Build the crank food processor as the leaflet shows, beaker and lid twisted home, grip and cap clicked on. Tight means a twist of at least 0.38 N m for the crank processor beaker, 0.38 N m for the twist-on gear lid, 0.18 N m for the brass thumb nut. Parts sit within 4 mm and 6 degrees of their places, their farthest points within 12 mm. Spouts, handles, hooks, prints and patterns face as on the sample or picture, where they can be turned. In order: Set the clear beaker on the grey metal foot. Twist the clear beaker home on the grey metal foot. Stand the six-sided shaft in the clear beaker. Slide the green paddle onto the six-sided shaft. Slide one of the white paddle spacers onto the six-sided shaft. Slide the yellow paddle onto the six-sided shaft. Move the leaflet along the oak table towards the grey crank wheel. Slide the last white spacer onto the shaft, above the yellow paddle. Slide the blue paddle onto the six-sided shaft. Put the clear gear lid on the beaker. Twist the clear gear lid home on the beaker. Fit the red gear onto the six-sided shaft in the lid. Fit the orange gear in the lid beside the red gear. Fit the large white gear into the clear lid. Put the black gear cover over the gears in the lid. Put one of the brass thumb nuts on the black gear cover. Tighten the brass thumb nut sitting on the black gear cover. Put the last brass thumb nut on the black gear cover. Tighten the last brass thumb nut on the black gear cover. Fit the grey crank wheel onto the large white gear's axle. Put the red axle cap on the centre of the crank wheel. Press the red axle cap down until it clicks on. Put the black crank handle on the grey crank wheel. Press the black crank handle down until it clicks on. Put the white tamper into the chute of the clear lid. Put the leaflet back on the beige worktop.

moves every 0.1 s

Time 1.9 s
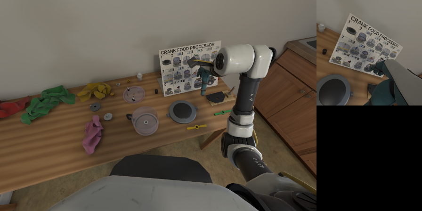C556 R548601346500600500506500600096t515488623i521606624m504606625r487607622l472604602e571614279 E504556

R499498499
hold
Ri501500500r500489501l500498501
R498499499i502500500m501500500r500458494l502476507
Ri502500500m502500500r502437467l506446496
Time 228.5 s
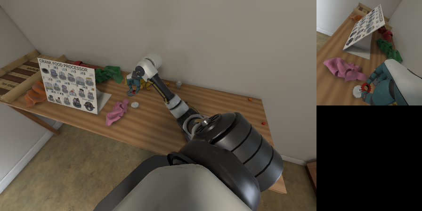C553 R464626370492598484414501551009t515529624i515561625m507546563r490543556l478542551e534618314 E457553

hold
hold
hold
B499499500
B495497500
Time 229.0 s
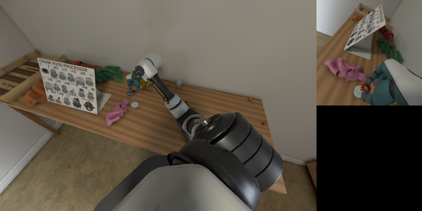C553 R464626370492598483414501551009t515529624i515561625m507546563r490543556l478542551e534618313 E457553

B489494500
B483490500
B478486500
B474483500
B469481500
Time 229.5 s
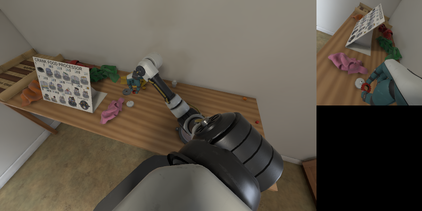C553 R465626370491598484414501551009t515529624i515561625m507546563r490543556l478542551e536617314 E457553

B465479500
B463477501
B461475501
B458474500
B458474500
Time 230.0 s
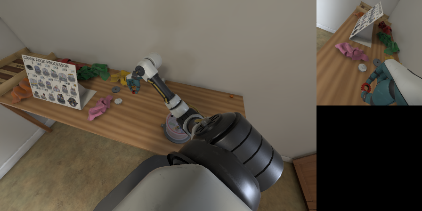C553 R464626370492598483414501551009t515529624i515561625m507546563r490543556l478542551e535618313 E457553

B458474500
B458474500
B460475500
B462476500
B465478500
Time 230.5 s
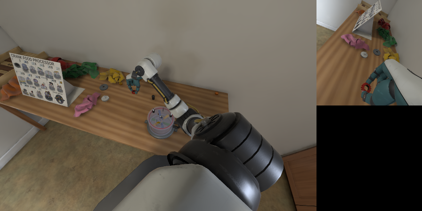C553 R463626370491598484414501551009t515529624i515561625m507546563r490543556l478542551e534618314 E457553

B469481500
B473484500
B478487500
B484489501
B489493501
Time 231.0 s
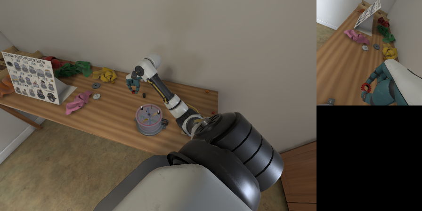C553 R463626370491598484414501551009t515529624i515561625m507546563r490543556l478542551e533618314 E457553

B494497500
hold
hold
hold
hold
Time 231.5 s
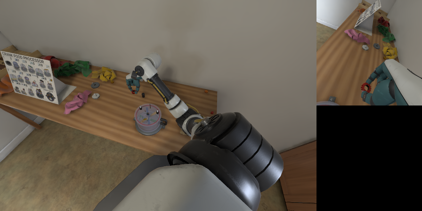C553 R464626370491598484414501551009t515529624i515561625m507546563r490543556l478542551e534618313 E457553

hold
hold
hold
hold
R500499497500499500500
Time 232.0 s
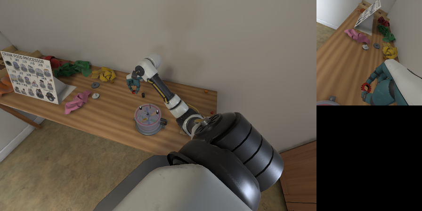C553 R464626370491598483414501551009t515529624i515561625m507546563r490543556l478542551e534618314 E457553

R507501489500494500500
R514503480500489500500
R521504472499484499500
R523505468499481499500
R524505467499480499500
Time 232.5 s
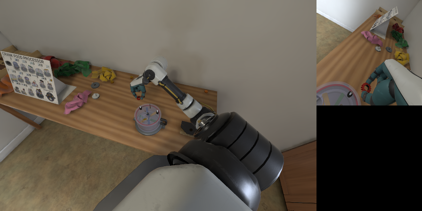C553 R473629358497598482404502529009t515529624i515561625m507546563r490543556l478542551e549615313 E457553

R524506466499480499500
R523506467499480499500
R521508469498481500500
R516515476499486500500
R509520485499492500500
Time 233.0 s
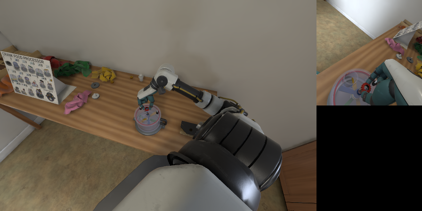C553 R483635344503598481400503499009t515529624i515561625m507546563r490543556l478542551e570603314 E457553

R504514493
R500505498
hold
hold
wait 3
R499499500
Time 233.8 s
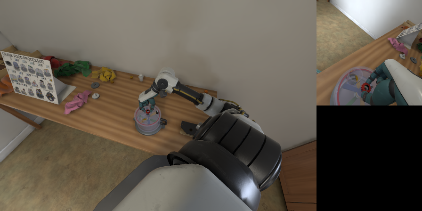C553 R484638343504598480400503498009t515529624i515561625m507546563r490543556l478542551e571604312 E457553

hold
R498499500
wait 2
R499499499
R499500499
R498502500500499499500
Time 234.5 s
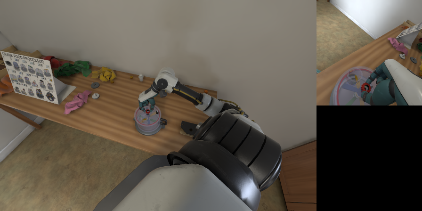C553 R484638343504598480400503498009t515529624i515561625m507546563r490543556l478542551e571605312 E457553

R497503500i501492498
R496503500501500499500
R497504501
R498504500
R499504499
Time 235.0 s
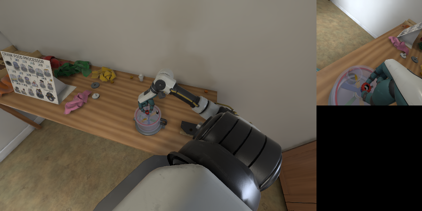C553 R483640344505598481400505497009t515530624i515562625m507546563r490543556l478542551e567609310 E457553

R500504499
R500504499
R499504499
R498504499
R499504500
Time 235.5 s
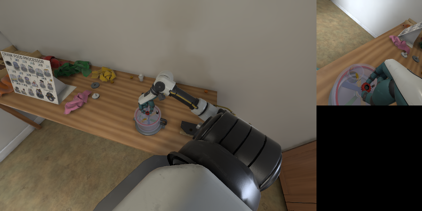C553 R483643344505598481400505497009t515530624i515562625m507546563r490543556l478542551e566611308 E457553

R499503500
hold
hold
Rt501507498i501493498
R499499499t500502499i500498499
Rt500499500i500501500
